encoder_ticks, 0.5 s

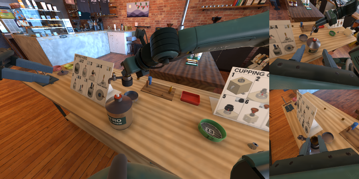R joints 130 37 -109 122 -108 50 69, 476 -30 296, 68 40 -62, 51 -86 0, 25. L joints 50 59 -4 118 -65 87 -13, 387 213 350, 31 -79 -52, -93 -36 0, 60. Torso joints 380. Base. Head -8 37. Camera 115 -12 472, 79 -11 -60, -14 -99 0
3532,2464,804,3437,824,2615,2830,25,2618,2725,2005,3395,1303,3033,1901,60,380,0,0,2048,1958,2471

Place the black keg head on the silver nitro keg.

3510,2372,827,3476,748,2629,2955,13,2620,2725,2006,3395,1305,3033,1902,60,380,0,0,2048,1958,2471
